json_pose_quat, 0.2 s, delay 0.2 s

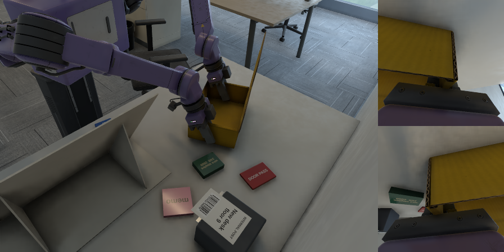R 613 -65 26, 46 8 -88, -18 98 0, 13. L 573 167 26, 45 9 -89, -17 98 1, 13. Base. Camera 775 -587 596, -30 65 -70, 88 47 5
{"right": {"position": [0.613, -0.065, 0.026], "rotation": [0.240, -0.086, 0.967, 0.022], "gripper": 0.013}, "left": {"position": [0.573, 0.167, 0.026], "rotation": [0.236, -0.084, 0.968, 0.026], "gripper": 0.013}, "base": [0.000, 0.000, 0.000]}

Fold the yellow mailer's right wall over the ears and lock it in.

{"right": {"position": [0.615, -0.068, 0.048], "rotation": [0.128, -0.083, 0.988, 0.009], "gripper": 0.040}, "left": {"position": [0.575, 0.165, 0.048], "rotation": [0.131, -0.085, 0.987, 0.023], "gripper": 0.093}}
